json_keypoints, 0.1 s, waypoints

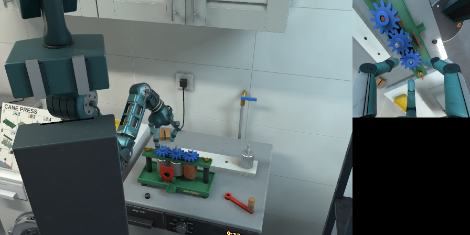R 402 -274 1059, 0 0 -100, -3 100 0, 61, tips 0 -39 152, 33 19 153, -34 20 152. Base. Camera -782 -109 1929, 83 -16 -54, -20 -98 -2
{"arm": {"points": [402.4, -273.0, 1179.2, 403.6, -314.2, 1059.4, 401.1, -232.8, 1059.0], "thumb": [0.0, -39.1, 152.2], "index": [33.4, 19.3, 152.6], "middle": [-34.1, 19.7, 152.0]}, "base": [0.0, 0.0, 0.000]}

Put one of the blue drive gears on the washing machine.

{"arm": {"points": [401.3, -273.6, 1174.2, 403.4, -314.8, 1054.4, 400.9, -233.8, 1053.9], "thumb": [0.0, -36.6, 152.2], "index": [31.0, 18.0, 152.6], "middle": [-32.1, 18.9, 152.0]}, "base": [0.4, 0.0, 0.001]}
